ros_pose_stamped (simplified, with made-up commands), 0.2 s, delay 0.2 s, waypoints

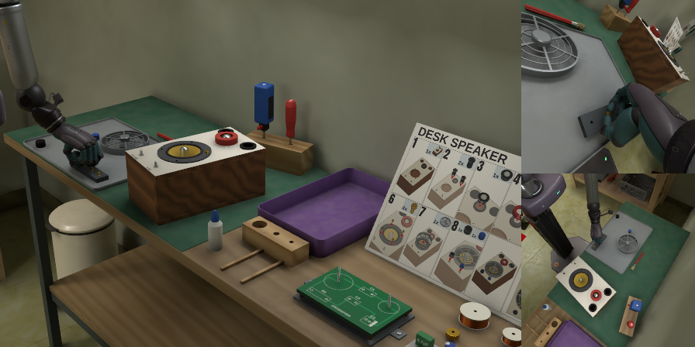R 408 91 13, 3 -4 -100, 64 -76 5, 1, tips 17 34 106, 19 56 108, 7 43 73, -10 40 65, -21 39 59. Base. Camera -424 -1495 821, 62 66 -43, 73 -68 1
pose: {position: {x: 0.4081, y: 0.0911, z: 0.0131}, orientation: {x: 0.939, y: 0.343, z: 0.007, w: 0.024}}
gripper: {position: 0.0011}
thumb: {thumb_x: 0.0174, thumb_y: 0.0338, thumb_z: 0.1064}
index: {index_x: 0.0186, index_y: 0.0564, index_z: 0.1075}
middle: {middle_x: 0.0066, middle_y: 0.0433, middle_z: 0.0730}
ring: {ring_x: -0.0097, ring_y: 0.0402, ring_z: 0.0647}
little: {little_x: -0.0213, little_y: 0.0391, little_z: 0.0585}
base: {forward: 0.0000, left: 0.0000, turn_left: 0.000}

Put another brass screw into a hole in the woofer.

pose: {position: {x: 0.4081, y: 0.0911, z: 0.0281}, orientation: {x: 0.939, y: 0.343, z: 0.007, w: 0.025}}
gripper: {position: 0.0010}
thumb: {thumb_x: 0.0180, thumb_y: 0.0348, thumb_z: 0.1064}
index: {index_x: 0.0186, index_y: 0.0554, index_z: 0.1075}
middle: {middle_x: 0.0065, middle_y: 0.0433, middle_z: 0.0738}
ring: {ring_x: -0.0098, ring_y: 0.0404, ring_z: 0.0648}
little: {little_x: -0.0207, little_y: 0.0390, little_z: 0.0593}
base: {forward: -0.0001, left: -0.0001, turn_left: -0.001}
